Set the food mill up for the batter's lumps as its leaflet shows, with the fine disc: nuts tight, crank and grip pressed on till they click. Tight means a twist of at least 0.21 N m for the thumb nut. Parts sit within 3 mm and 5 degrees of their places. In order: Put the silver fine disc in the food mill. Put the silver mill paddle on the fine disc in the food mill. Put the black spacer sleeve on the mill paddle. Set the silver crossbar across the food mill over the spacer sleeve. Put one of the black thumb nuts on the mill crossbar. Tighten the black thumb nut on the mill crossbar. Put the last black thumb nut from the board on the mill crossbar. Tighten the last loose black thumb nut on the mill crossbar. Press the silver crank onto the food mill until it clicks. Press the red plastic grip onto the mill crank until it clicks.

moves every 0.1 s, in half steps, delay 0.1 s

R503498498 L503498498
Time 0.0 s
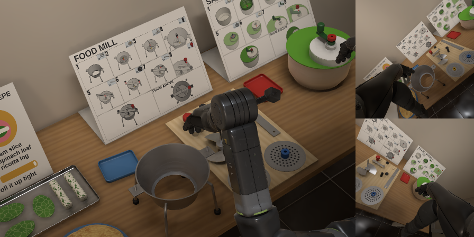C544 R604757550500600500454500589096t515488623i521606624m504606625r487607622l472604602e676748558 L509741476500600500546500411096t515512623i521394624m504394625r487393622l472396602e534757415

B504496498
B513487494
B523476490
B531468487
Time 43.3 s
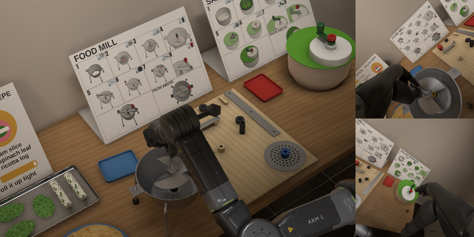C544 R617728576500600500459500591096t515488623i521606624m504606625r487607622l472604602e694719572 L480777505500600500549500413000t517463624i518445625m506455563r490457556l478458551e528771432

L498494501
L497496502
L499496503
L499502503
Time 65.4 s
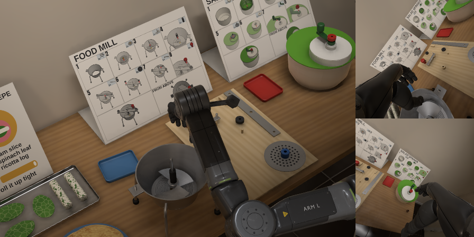C544 R617728576500600500459500591096t515488623i521606624m504606625r487607622l472604602e694719572 L496781527494600499511500401044t515483625i521424625m504424626r487423621l473422609e526766439

L554538575501534497500
L552536571502536499500
L553540576502536499500
L555540579501536497500
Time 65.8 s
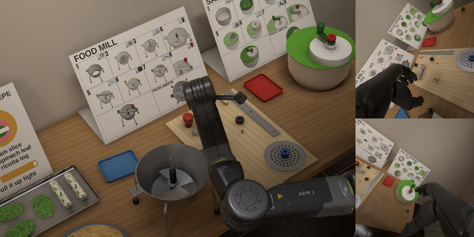C544 R617728576500600500459500591096t515488623i521606624m504606625r487607622l472604602e694719572 L507790544496600500485499401044t515483625i521424625m504424626r487423621l473422609e524762449

L558542580499536498500
L558544580499536498500
L556542578502536499500e502496585
L558542580502536499500e508498591
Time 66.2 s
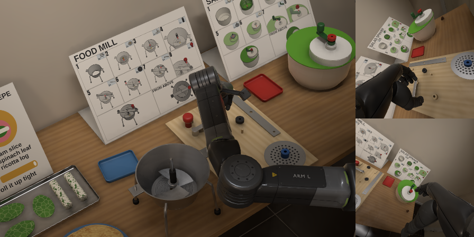C544 R617728576500600500459500591096t515488623i521606624m504606625r487607622l472604602e694719572 L519800561497600500459499409044t515483625i521424625m504424626r487423621l473422609e522761465

L558542580499536498500
L555542579499536498500
L558544580502536499500
L556544578502534499500
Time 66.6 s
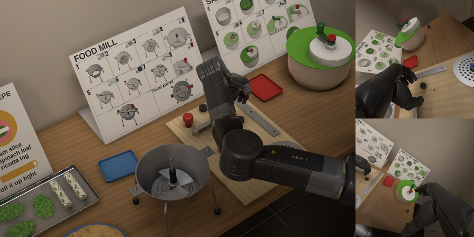C544 R617728576500600500459500591096t515488623i521606624m504606625r487607622l472604602e694719572 L530809579499600500436499423044t515483625i521424625m504424626r487423621l473422609e525762487

L549540569500532500500
L541536557500530500500e548520590
L525530534500516500500
L515522517
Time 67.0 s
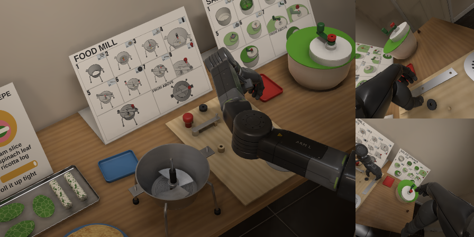C544 R617728576500600500459500591096t515488623i521606624m504606625r487607622l472604602e694719572 L541819594500600500419500442044t515483625i521424625m504424626r487423621l473422609e534768508

L508512505500500500500
hold
hold
hold
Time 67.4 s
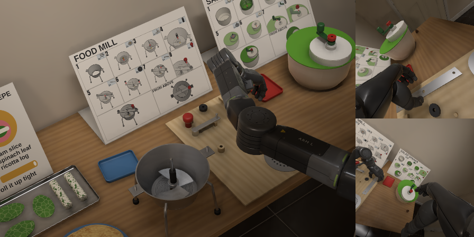C544 R617728576500600500459500591096t515488623i521606624m504606625r487607622l472604602e694719572 L542823596500600500418500443044t515483625i521424625m504424626r487423621l473422609e536769511

L502508499t500499500i500501500m500501500r500501500l500501500
L502520499t500498500i500502500m500502500r500502500
L503532498t500494499m500502499
L503534498t500499500l500501500
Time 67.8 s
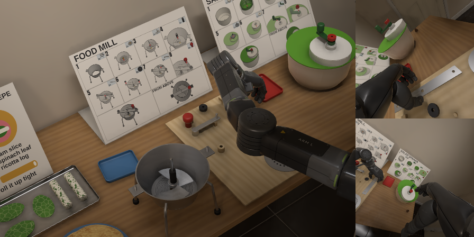C544 R617728576500600500459500591096t515488623i521606624m504606625r487607622l472604602e694719572 L542826597500600500418500443042t515482625i521425625m504425626r487425621l472422609e536771511

L502530496
L502520499
L502514499t500501500
L503510501
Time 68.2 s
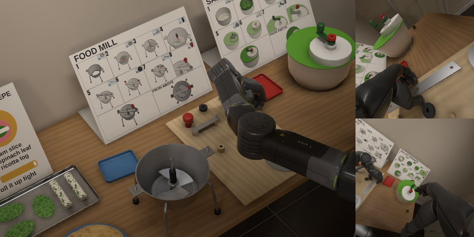C544 R617728576500600500459500591096t515488623i521606624m504606625r487607622l472604602e694719572 L542832596500600500418500443040t515481625i521426625m504426625r487425621l472423609e537774511

hold
hold
hold
L501502497
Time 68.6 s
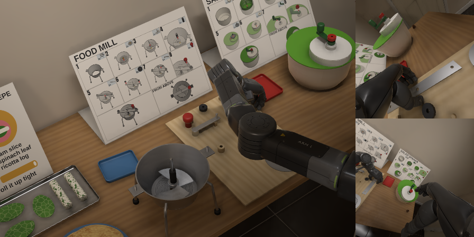C544 R617728576500600500459500591096t515488623i521606624m504606625r487607622l472604602e694719572 L542833597500600500418500443041t516482625i521426625m504426625r487425621l472423609e537775512

L501498497t499499499
L501496497
L502494496i501500500
hold
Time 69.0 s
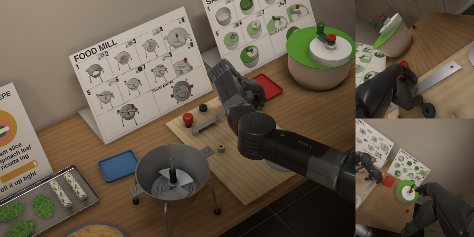C544 R617728576500600500459500591096t515488623i521606624m504606625r487607622l472604602e693719572 L542833597500600500418500443040t515481624i521426625m504426625r487425621l472423609e537775512

Lt500500501
hold
L503496501t500496500i499505500m500504500r500505500l500504500
Lt500495500
Lt500495500i500505500m500504501r500505500l500504500
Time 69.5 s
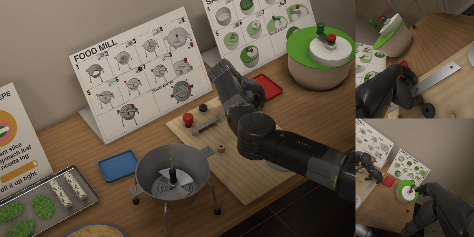C544 R617728576500600500459500591096t515488623i521606624m504606625r487607622l472604602e694719572 L542832596500600500418500443038t515480625i521427625m504427625r487426621l472424609e537775511

Lt500496500i500505500m500504500r500505500l500505500
Lt500496500i500505500m500505500r500505500l500505500
Lt500496500i500505500m500505500r500505500l500505500
Lt500496500i500505500m500505500r500505500l500505500
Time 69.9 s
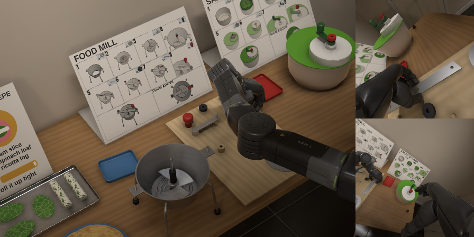C544 R617728576500600500459500591096t515488623i521606624m504606625r487607622l472604602e694719572 L542832597500600500418500443026t515474624i521434625m504432625r487433621l472430609e537775511

Lt500496500i500505500m500505500r500505500l500505500
Lt500501500i500501500m500505500r500505500l500506500
Lt500499500i500502500m499500500r500505500l500506500
Lt501492498i500505499m500502499r500504500l500505500
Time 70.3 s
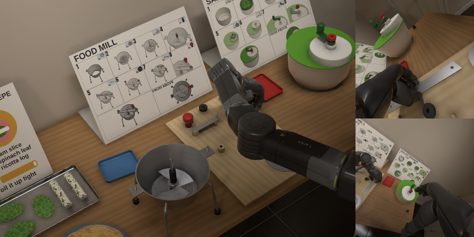C544 R617728576500600500459500591096t515488623i521606624m504606625r487607622l472604602e694719572 L542832597500600500418500443018t515471625i521438626m504438625r487440622l472437609e537775511

Lt501489497i500506498
Lt501489497i500506498m500503499r500502500
Lt501490497l500501500
Lt501489497i499505498
Lt501488497i499506498m500503499
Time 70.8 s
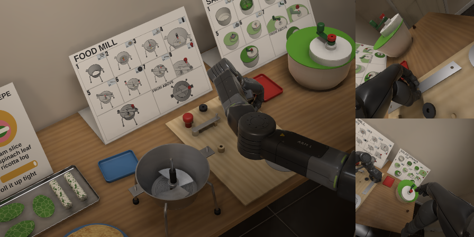C544 R617728576500600500459500591096t515488623i521606624m504606625r487607622l472604602e694719572 L542832597500600500418500443013t515467624i521441625m504438625r487444622l472442609e537775511

Lt501487496m500504499
hold
Lt501485495i500508497
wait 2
L502496499
L502494499t501486496i500507498
L503492498t501487496
L503490498
L503488498
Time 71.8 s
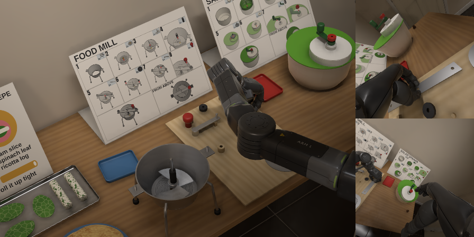C544 R617728576500600500459500591096t515488623i521606624m504606625r487607622l472604602e694719572 L542832596500600500418500443012t515467624i521441625m504437626r487444622l472442609e537774511

L502486499t502488496
L503488501
L504488500
L503478498
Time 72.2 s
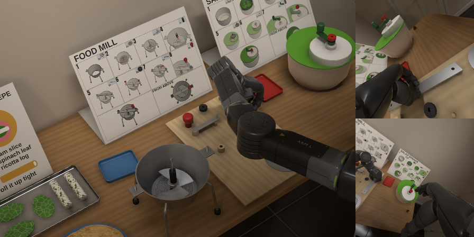C544 R617728576500600500459500591096t515488623i521606624m504606625r487607622l472604602e694719572 L542830596500600500418500443012t515467624i521441625m504437626r487444622l472442609e536774511

L502466499e503480501
L503464498e502478503
L503466498
L503480498
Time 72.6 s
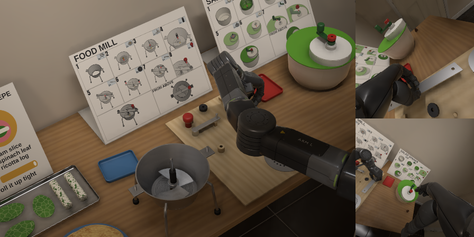C544 R617728576500600500459500591096t515488623i521606624m504606625r487607622l472604602e694718572 L542824597500600500418500443012t515467624i521441625m504437626r487444622l472442609e536770511

hold
L502496499
hold
hold
L497492490500496500500
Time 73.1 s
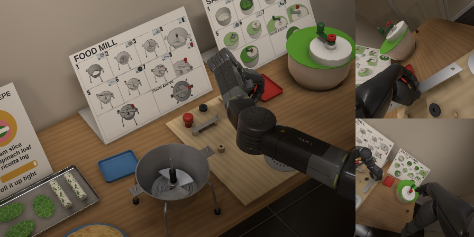C544 R617728576500600500459500591096t515488623i521606624m504606625r487607622l472604602e694719572 L542822596500600500418500443012t515467624i521441625m504437626r487444622l472442609e536769511

L489484478500490500500
L476474461503482501500
L467464445503474501500
L457456433500466500500
